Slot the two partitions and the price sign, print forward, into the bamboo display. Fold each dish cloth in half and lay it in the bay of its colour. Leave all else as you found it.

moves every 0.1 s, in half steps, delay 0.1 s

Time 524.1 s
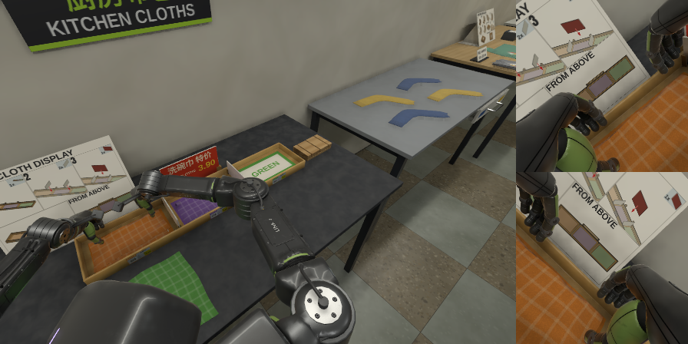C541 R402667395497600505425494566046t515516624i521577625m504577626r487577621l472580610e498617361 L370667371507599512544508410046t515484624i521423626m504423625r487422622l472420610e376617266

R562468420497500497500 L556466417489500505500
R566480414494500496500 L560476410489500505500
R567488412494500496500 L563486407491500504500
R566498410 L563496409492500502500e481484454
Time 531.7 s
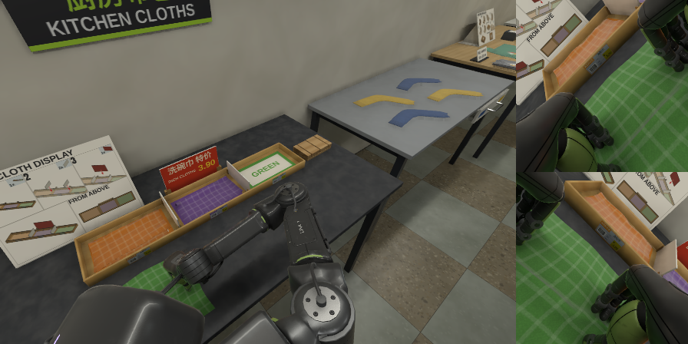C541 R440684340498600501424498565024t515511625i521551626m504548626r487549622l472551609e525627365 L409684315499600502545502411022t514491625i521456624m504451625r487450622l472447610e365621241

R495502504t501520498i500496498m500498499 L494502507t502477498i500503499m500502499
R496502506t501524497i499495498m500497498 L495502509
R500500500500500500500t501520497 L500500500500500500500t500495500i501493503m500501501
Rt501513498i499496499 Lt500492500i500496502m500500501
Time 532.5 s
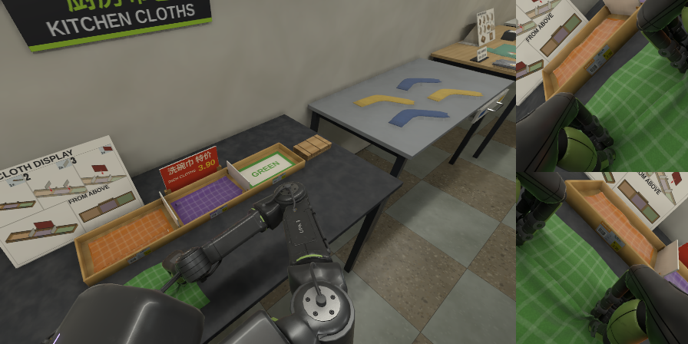C541 R440685340499600501424499565000t515529623i520544623m504545624r487547622l472549609e524627365 L409684316500600501545501411000t515470624i520456623m504455625r487453622l472451609e365621241

hold
hold
R502496499 L500496500
R500492500 L500492500
hold
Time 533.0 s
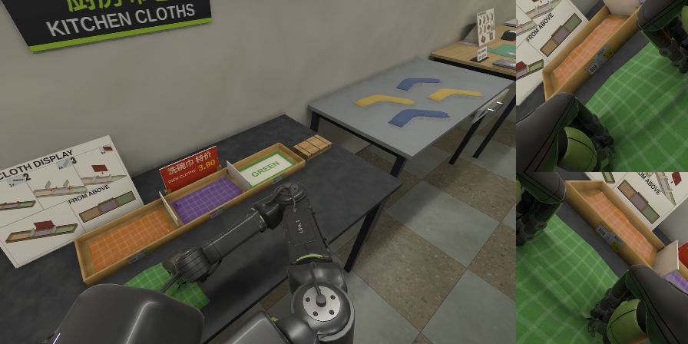C541 R440684340499600501424499565001t515529624i520543623m505546625r487547622l472549609e524626365 L409684316499600501545501411000t515468624i520455624m504456624r487453622l472451609e365621241

hold
hold
R501496497 L501496497
R502488499 L502488499
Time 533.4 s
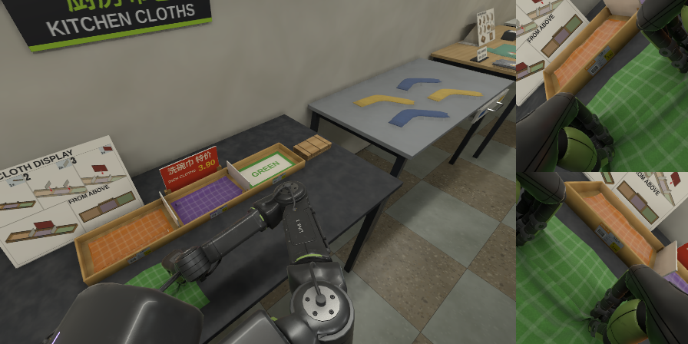C541 R440684340499600501424498565001t515529624i520543623m505546625r487547622l472549609e524626365 L409684316499600502545502411000t515468624i520455624m504456624r487453622l472451609e365621241

R502478499 L500478500
R502464499 L500464500
R502450499 L497452499
R502444504499500498500 L497446499497500499500
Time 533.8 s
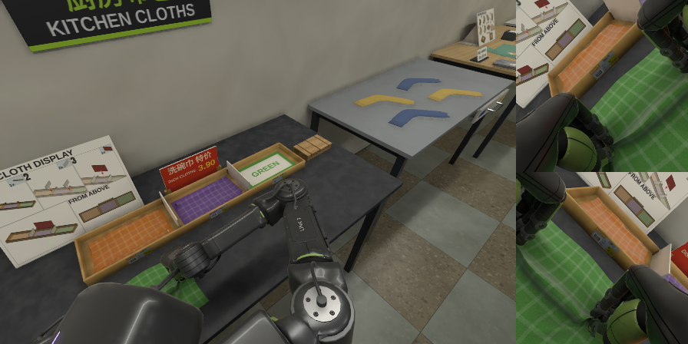C541 R440678340498600501424498565001t515529624i520543623m505546625r487547622l472549609e524624365 L409678316499600502545502411000t515468624i520455624m504456624r487453622l472451609e365619241

R503446505 L496448500e497462497
R502458504499500498500 L496458500
R503472501 L497472499
R500484500 L498486501
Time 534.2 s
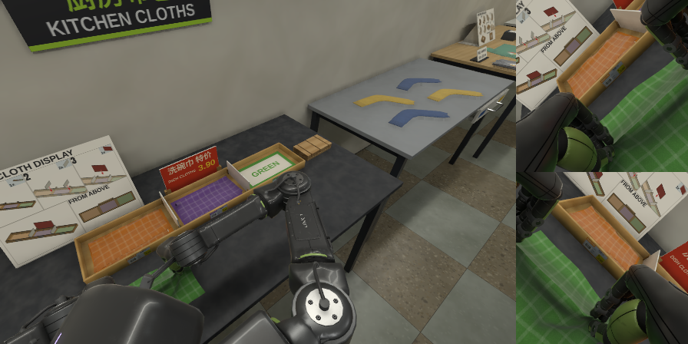C541 R440668341500600500424500565001t515529624i520543623m505546625r487547622l472549609e525618366 L408668316500600501545501411000t515467624i520455624m504456624r487453622l472451609e364612240

L500494500
hold
hold
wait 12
R502488499 L499488498
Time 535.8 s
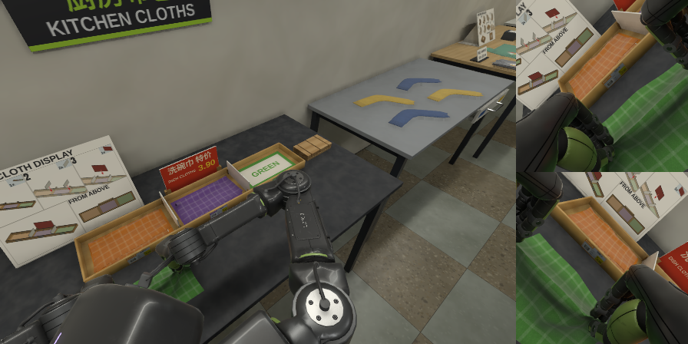C541 R440667341500600500424500565001t515529624i520543623m505546625r487547622l472549609e524617366 L408667316500600500545501411000t515467624i520455624m504456624r487453622l472451609e364611240

R502474499 L499474498
R502458499 L500458500
R501446502 L501446502
R496438506 L496438506
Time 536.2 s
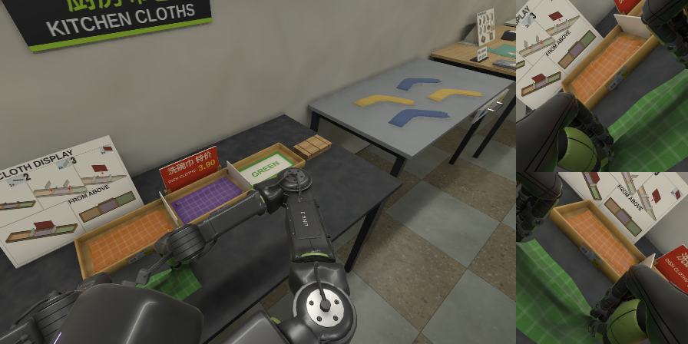C541 R440662341500600500424500565001t515529624i520543623m505546625r487547622l472549609e524614366 L407663316500600501545501411000t515467624i520455624m504456624r487453622l472451609e364609239

R492438510 L492438512
R486440517 L485440520e503468503
R481444524 L481444524e503468503
R476450529500502500500 L479450530500502500500
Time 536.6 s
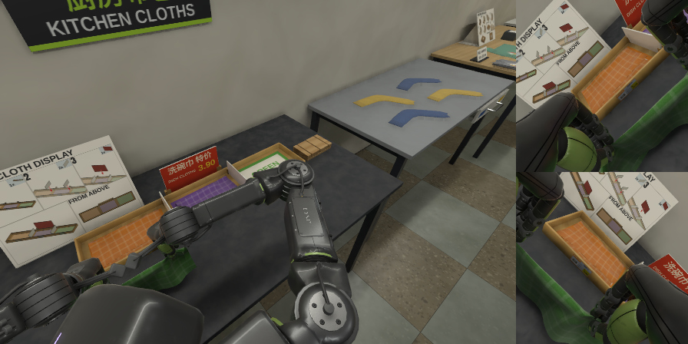C541 R438650344500600500424500565001t515529624i520543623m505546625r487547622l472549609e524607366 L406650319500600500545501411000t515467624i520455624m504456624r487453622l472451609e365602240

R476458529 L478460532
R482470524 L481470526500502500500
R487480515 L488478517
R494488507 L494488507
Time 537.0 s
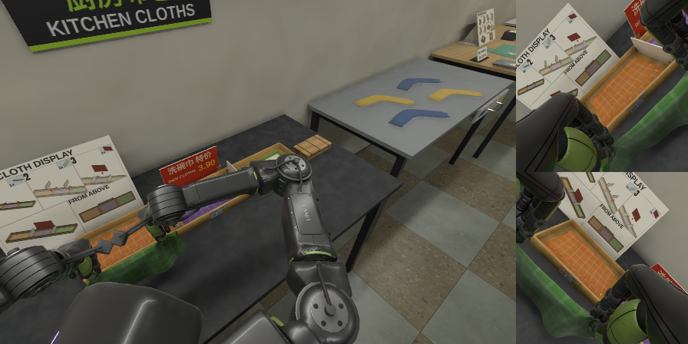C541 R433641350500600500424500566001t515529624i520543623m505546625r487547622l472549609e521603366 L401641326500600500544500410000t515467624i520455624m504456624r487453622l472451609e366598241

hold
L502498499
hold
R502498499
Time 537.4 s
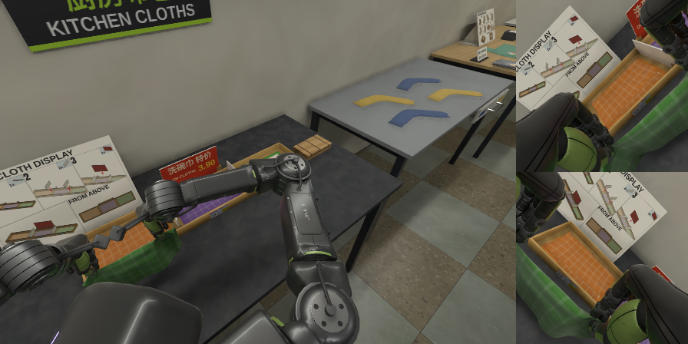C541 R432640351500600500424500566001t515529624i520543623m505546625r487547622l472549609e521603366 L400640327500600500543500410000t515467624i520455624m504456624r487453622l472451609e366598242

hold
hold
hold
hold
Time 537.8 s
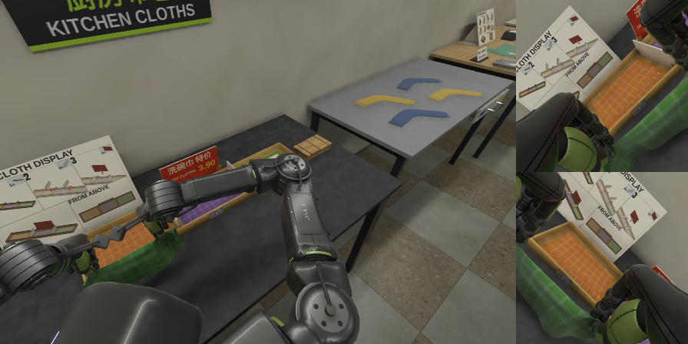C541 R432640351500600500425500566001t515529624i520543623m505546625r487547622l472549609e521603366 L400640327500600500544500410000t515467624i520455624m504456624r487453622l472451609e366598242

hold
hold
hold
hold
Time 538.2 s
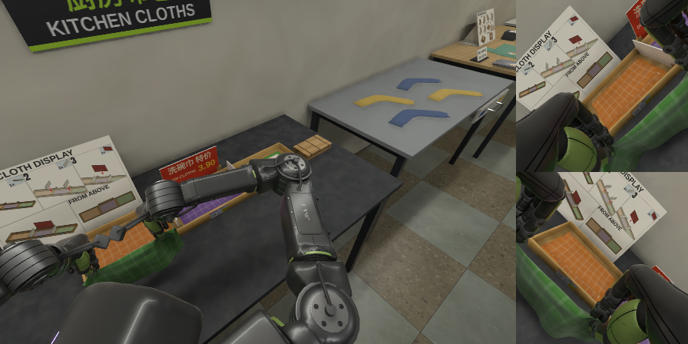C541 R432640351500600500425500566001t515529624i520543623m505546625r487547622l472549609e521603366 L400640327500600500544500410000t515467624i520455624m504456624r487453622l472451609e366598242

hold
hold
hold
hold
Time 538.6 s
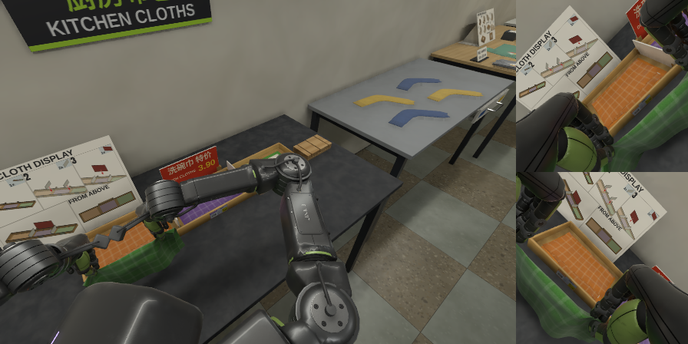C541 R432640351500600500425500566001t515529624i520543623m505546625r487547622l472549609e521603366 L400640327500600500544500410000t515467624i520455624m504456624r487453622l472451609e366598242

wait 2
B500499500
B500496500
B500490500
B500482500
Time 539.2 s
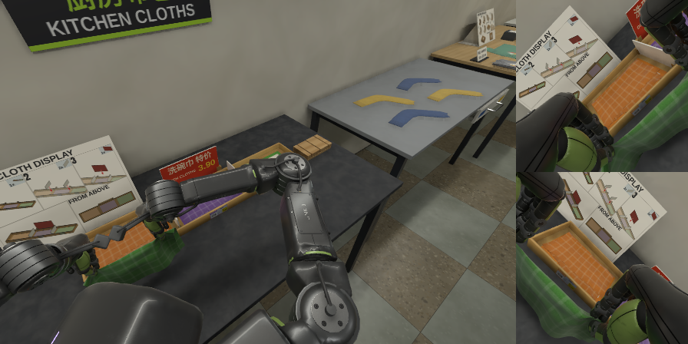C541 R432640351500600500425500566001t515529624i520544623m505546625r487547622l472549609e522603366 L400640327500600500544500410000t515467624i520455624m504456624r487453622l472451609e366598242

B500475500
B500469499
B500463499
B500457500
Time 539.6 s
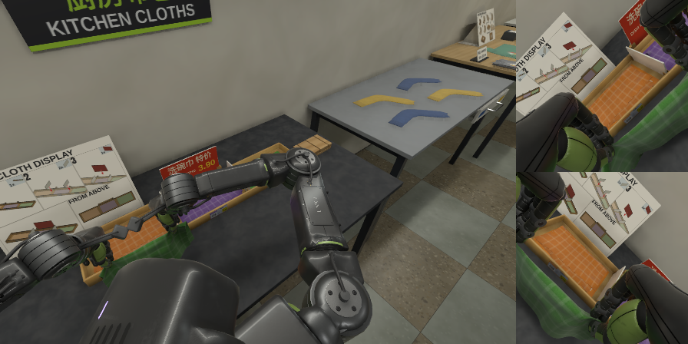C541 R440640358500600500425500566001t515529624i520544623m505546625r487547622l472549609e530603372 L408640333500600500543500410000t515467624i520455624m504456624r487453622l472451609e374598249

B500452500
B500447499
B501444499
B501439500
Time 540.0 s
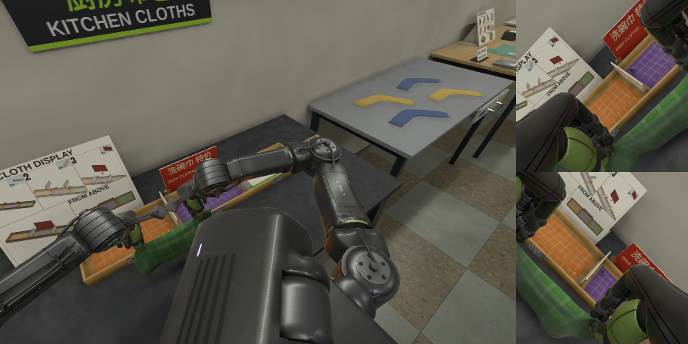C541 R457640370500600500425500566001t515529624i520544623m505546625r487547622l472549609e546603385 L424640346500600500543500410000t515467624i520455624m504456624r487453622l472451609e390598261

B500436500
B500434499
B500433499
B500431499
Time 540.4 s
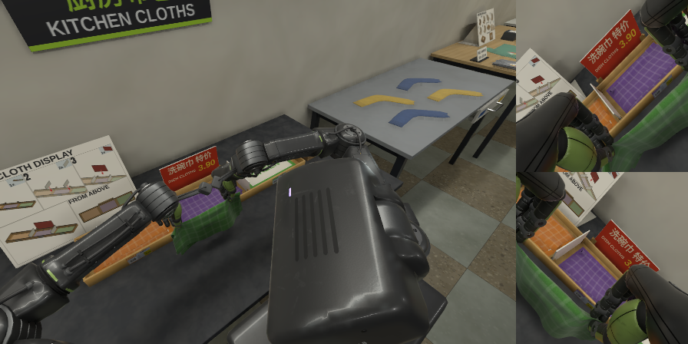C541 R478640387500600500425500566001t515529624i520544623m505546625r487547622l472549609e567603402 L446640363500600500543500410000t515467624i520455624m504456624r487453622l472451609e412598278

B500431499
B500431499
B500433500
B500434500
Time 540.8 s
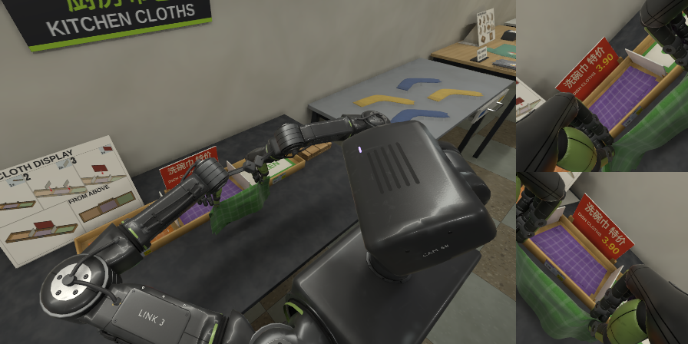C541 R502640406500600500425500566001t515529624i520544623m505546625r487547622l472549609e591603420 L470640382500600500543500410000t515467624i520455624m504456624r487453622l472451609e435598297

B501437499
B501440499
B500443499
B500447500
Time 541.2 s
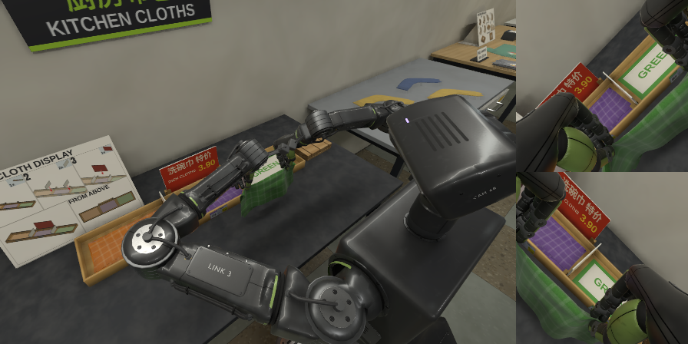C541 R525640423500600500425500566001t515529624i521544623m505546625r487547622l472549609e613603437 L492640399500600500543500410000t515467624i520455624m504456624r487453622l472451609e457598314

B500452500
B500458499
B500464499
B500469500
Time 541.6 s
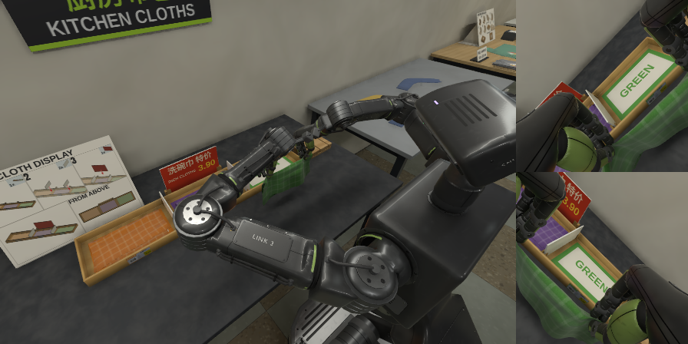C541 R542640436500600500425500566001t515529624i521544623m505546625r487547622l472549609e630603450 L510640412500600500543500410000t515467624i520455624m504456624r487453622l472451609e474598327

B500475500
B500482500
B500489500
hold
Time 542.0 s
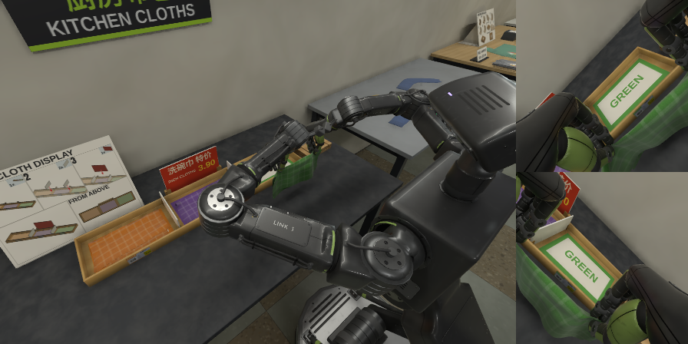C541 R551640443500600500425500566001t515529624i521544623m505546625r487547622l472549609e639603457 L518640419500600500543500410000t515467624i520455624m504456624r487453622l472451609e483598334

hold
hold
hold
hold
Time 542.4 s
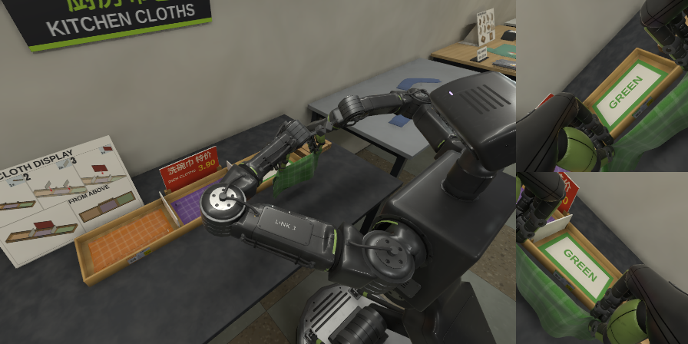C541 R551640443500600500425500566001t515529624i521544623m505546625r487547622l472549609e640603457 L518640419500600500543500410000t515467624i520455624m504456624r487453622l472451609e484598335

hold
hold
hold
hold
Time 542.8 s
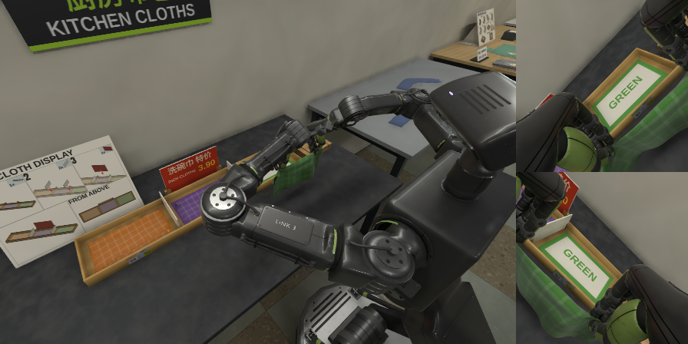C541 R551640443500600500425500566001t515529624i521544623m505546625r487547622l472549609e640603457 L519640419500600500543500410000t515467624i520455624m504456624r487453622l472451609e484598335

hold
R492504512 L492504512
R482512528 L481512526
R471518542 L472520539
R464522550 L467522548
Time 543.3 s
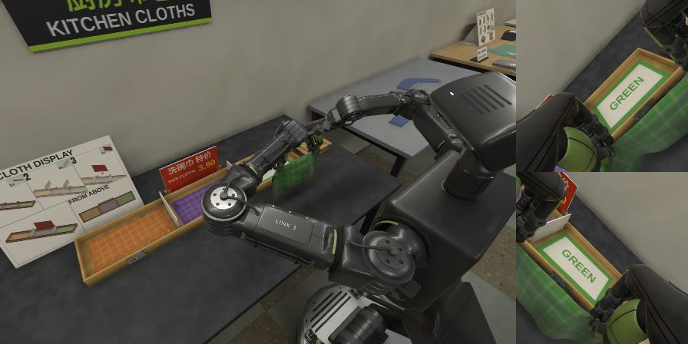C541 R549641446500600500425500566001t515529624i521544623m505546625r487547622l472549609e639604457 L517641422500600500543500410000t515467624i520455624m504456624r487453622l472451609e484599336

R462524551 L465524552500498500500
R463524553 L465524552
R465524552 L465524552
R465522552 L465524552e513514533
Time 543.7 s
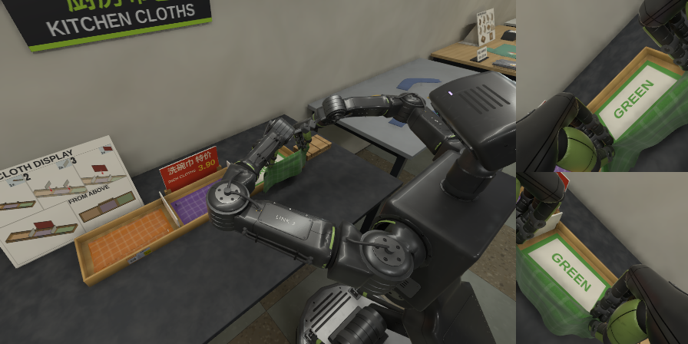C541 R541647458501600500425501566001t515529624i521544623m505546625r487547622l472549609e635607457 L509647434500600500543500410000t515467624i520455624m504456624r487453622l472451609e486603342

R463524553 L465524552e514508531
R465526552501500502500 L465526549
R466528546503498503500 L468528546503498501500
R468532541504500505500 L469532543503498503500
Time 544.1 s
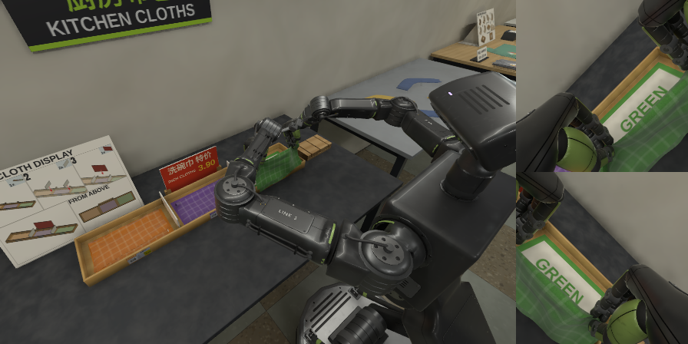C541 R533652470501600500425501566001t515529624i521544623m505546625r487547622l472549609e628610456 L501652445500600500543500410000t515467624i520455624m504456624r487453622l472451609e489605349

R471536538507500506500 L471536538507500506500
R473536537507500506500 L472538535507500506500
R476538533507500506500 L475540531507500506500
R477540531507500506500 L479542530507500506500
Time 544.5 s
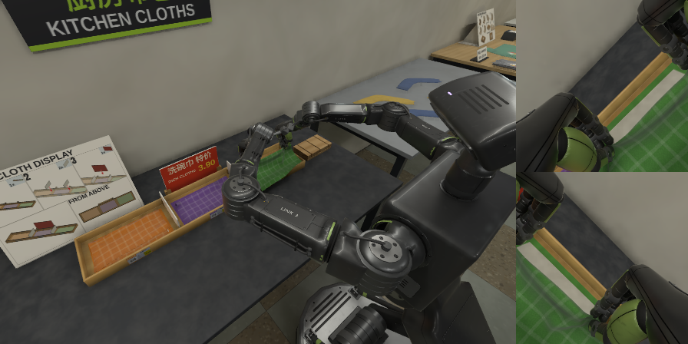C541 R526660479498600503425496566001t515529624i521544623m505546625r487547622l472549609e623614454 L494660454498600503544504410000t515467624i520455624m504456624r487453622l472451609e492611355

R479542525507500506500 L481542524507500506500
R482542524507500506500 L482542524507500506500
R485542520507500506500 L483542521509500505500
R487542519507502506500 L488544517506500504500
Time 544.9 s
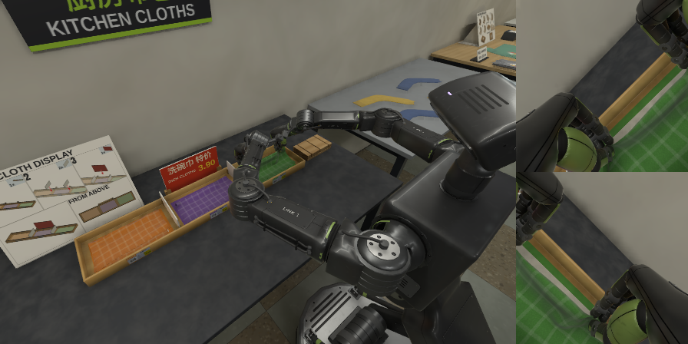C541 R521670485494600508425491565001t515529624i521544623m505546625r487547622l472549609e618620452 L489670461494600507543509410000t515467624i520455624m504456624r487453622l472451609e495617359

R489538514504500505500 L491538513506500504500e514520516
R492530510504500505500 L492530510
R496516506 L495516504503500503500
L500504500
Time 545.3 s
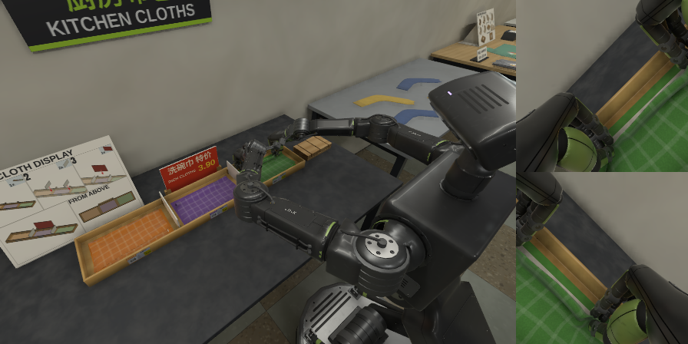C541 R518679489491599511425486565001t515529624i521544623m505546625r487547622l472549609e615624451 L486679465492599511543514411000t515467624i520455624m504456624r487453622l472451609e498622361

hold
hold
hold
Ll500499500
Rt500504499i500505502m499506501r499507501l498507502 Lt501498499i501496501m500492501r499493501l498494501
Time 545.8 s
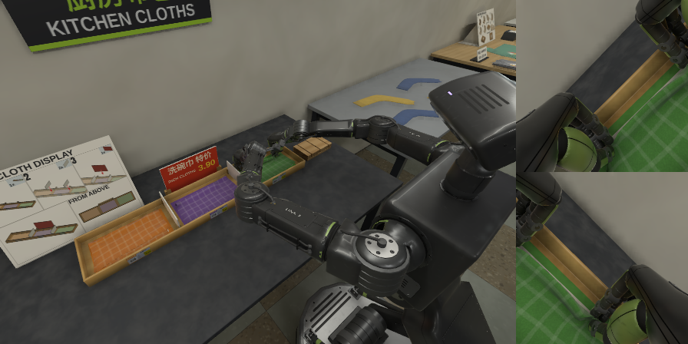C541 R518679490491599512425485565001t515529624i521544623m505546625r487547622l472549609e615625450 L486679465491599512543515411000t515467624i520455624m504456624r487453622l472451609e498622362

Rt500495500i501519503m499520501r499517501l497517502 Lt500508500i501479503m500478502r499483501l498483502
Rt500487501i501531502m499531502r499526500l500528500 Lt500516501i500472502m500469501r500473500l499474500
R501498497t500486501i500526500m500521500r501518500 Li500478500r500480500l501480499
Ri500516499m501510499r502510499 Li500486499m500487499r501490499
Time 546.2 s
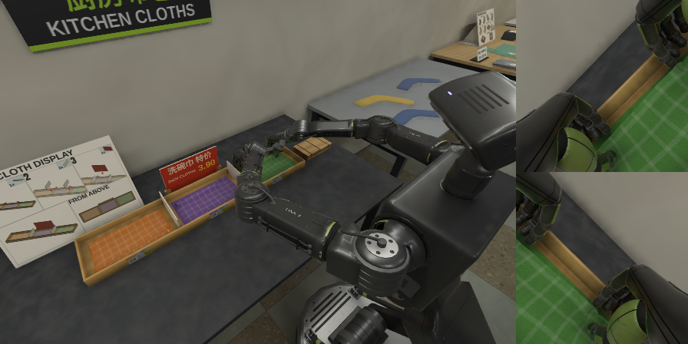C541 R518679489491599512425485565029t515522624i521567626m504566626r486568622l470571610e615625450 L486679465491599512543515411029t515477624i521432626m504433625r487432623l470430611e498622362

Rm501511499r501507499l501505499 Lt500504500m500490501r501493499l502493499
Ri500502500m500510500l501502500 Lm500490501
Rm500510500 Lm500489501
Rm500508501 Lm500488501r500497500
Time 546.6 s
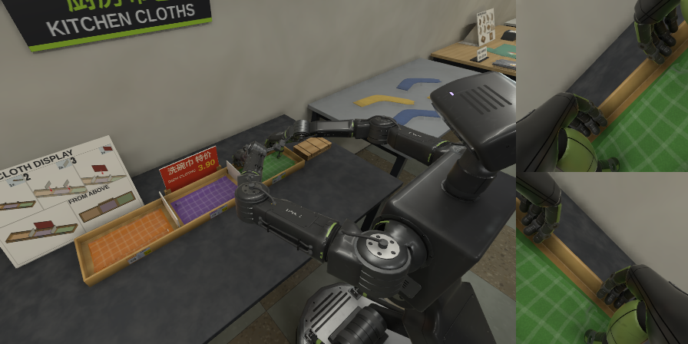C541 R518679489491599512426485565045t515516624i521577625m504575624r487577621l472580609e615625450 L486679465491599512543515411043t515483625i521423625m504428624r488424621l473421609e498622361

Rm500507501 Lm500488501
Lm500488502r499500500
Lm499488502r500501500
hold
R502498499m499503501 L498494501m499488501
R505482497499500498500m499502501 L498480496499500498500
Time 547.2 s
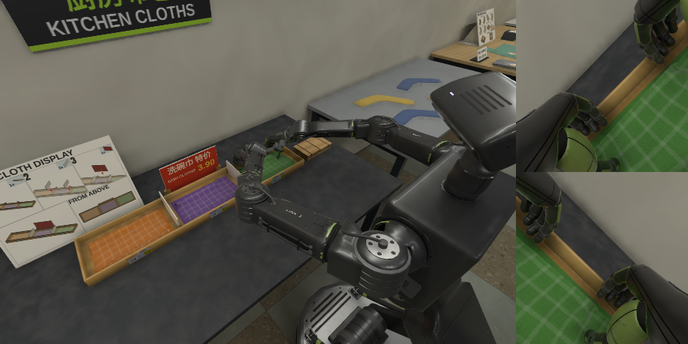C541 R518679489491599512426485565047t515516624i521577626m504580625r487578621l473580609e615625450 L486679465491599512543515411045t515484624i521423625m504424625r488422621l473420609e498622361

R509462496497500497500 L498460492497500497500
R519444484497500497500m500497500 L506442480497500497500
R532436470497500497500m501496500 L521434464497500497500m501506500
R550440450494500496500 L537438441494500496500m501509499
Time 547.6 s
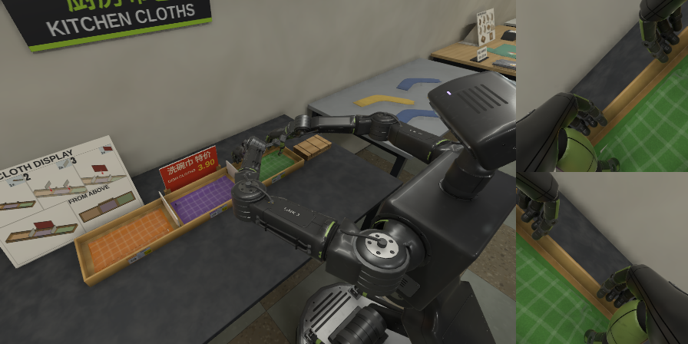C541 R520673488492599511425487565048t515516624i521577626m503581626r487578621l473580609e618621452 L486673463492599510543513411051t515484624i521423625m503413626r488422621l473420609e495619359

R561450432493500494500 L549448424494500496500e466464452
R567460425493500494500m500499500 L553458416494500496500e467468447
R568462422493500494500e531488510 L555460415493500494500e473472446
R568460422493498494500e551478509 L555460415493500494500m500501500e477476451
